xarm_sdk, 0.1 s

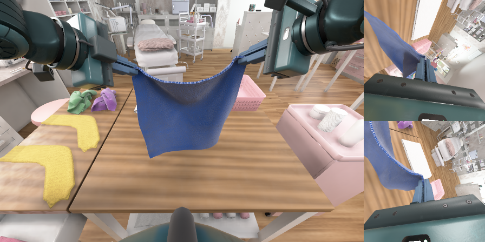R 460 -145 1176, 78 36 -52, 59 -13 80, 3. L 455 120 1153, 74 -43 -52, 62 10 78, 3. Base. Head 0 40. Camera 114 0 1279, 77 0 -64, 0 -100 0
right.set_servo_cartesian([460.1, -144.7, 1176.0, 123.1, -18.1, 103.4])
right.set_gripper_position(22)
left.set_servo_cartesian([454.9, 120.3, 1152.7, 123.7, 20.0, 72.5])
left.set_gripper_position(21)
base.move(0.0, 0.0, 0.0)
head.move(0.1, 40.1)

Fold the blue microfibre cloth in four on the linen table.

right.set_servo_cartesian([457.7, -148.9, 1169.9, 122.8, -13.4, 106.7])
right.set_gripper_position(0)
left.set_servo_cartesian([451.4, 130.5, 1163.6, 123.1, 15.1, 71.5])
left.set_gripper_position(3)
base.move(0.1, 0.0, 0.0)
